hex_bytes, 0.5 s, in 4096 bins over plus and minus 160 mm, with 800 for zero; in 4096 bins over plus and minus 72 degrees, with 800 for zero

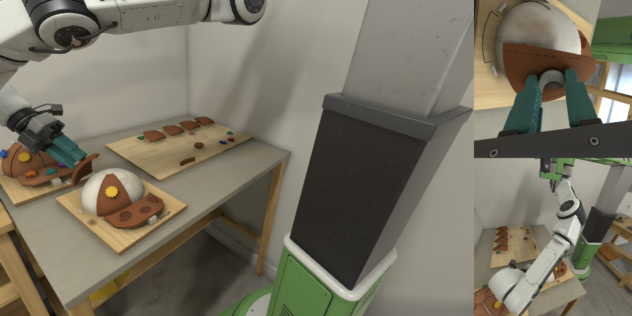R -397 328 544, 74 67 -4, 67 -74 -5, 28. Base. Camera 1304, 4 47 88, 100 -8 0

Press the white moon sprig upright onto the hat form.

8096FB93F8097F87F5FE1800800800
